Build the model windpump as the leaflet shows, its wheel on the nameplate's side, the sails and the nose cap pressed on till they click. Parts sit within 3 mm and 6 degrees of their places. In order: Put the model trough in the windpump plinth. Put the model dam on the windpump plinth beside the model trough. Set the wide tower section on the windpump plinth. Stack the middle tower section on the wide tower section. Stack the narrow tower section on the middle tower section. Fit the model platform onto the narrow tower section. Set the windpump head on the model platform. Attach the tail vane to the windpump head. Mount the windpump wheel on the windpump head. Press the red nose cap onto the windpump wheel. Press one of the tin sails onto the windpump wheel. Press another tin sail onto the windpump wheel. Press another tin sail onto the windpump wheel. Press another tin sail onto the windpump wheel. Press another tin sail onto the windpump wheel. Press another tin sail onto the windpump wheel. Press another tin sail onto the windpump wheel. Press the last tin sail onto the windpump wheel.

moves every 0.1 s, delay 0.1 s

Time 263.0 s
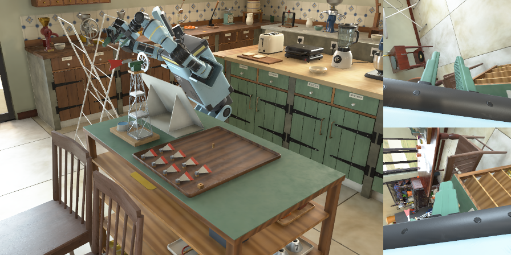C524 R358618864455549425502584554000e389637966 L386610819431570517570571495027e478617775

B470538415
B470537415
B470536417
B470536418
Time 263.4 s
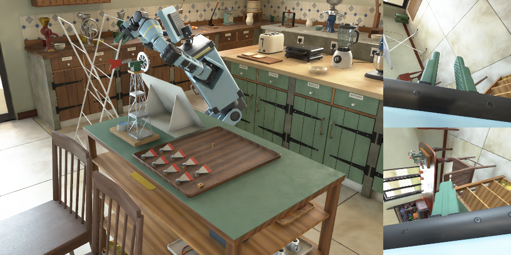C524 R372618893438549439515584552000e427637984 L388610843437570534567571477027e465617778

B471535421
B472534424
B473533426
B474531428
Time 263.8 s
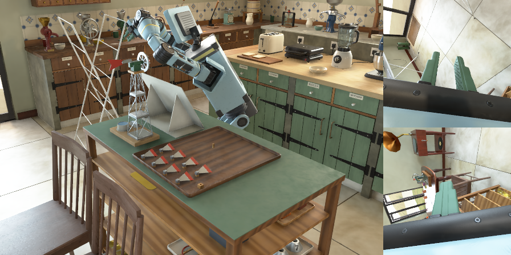C524 R391618916426549455527584547000e466637992 L395610863446570547559571462027e455617782

B475530431
B476528435
B478527439
B479525442
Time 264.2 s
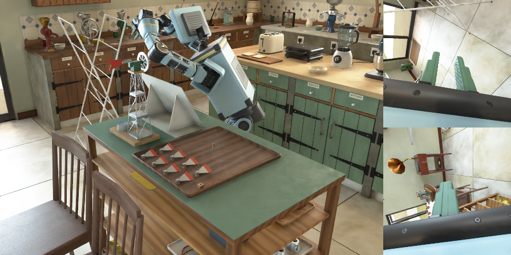C524 R411618932418549470535584541000e499637992 L405610879457570557551571452027e448617788

B480523445
B481521450
B483519455
B485518459
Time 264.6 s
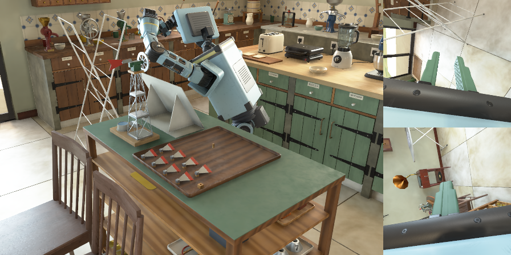C524 R429618941414549483541584535000e525637987 L414610890466570563543571444027e443617793

B486516463
B488513468
B490511473
B492509479
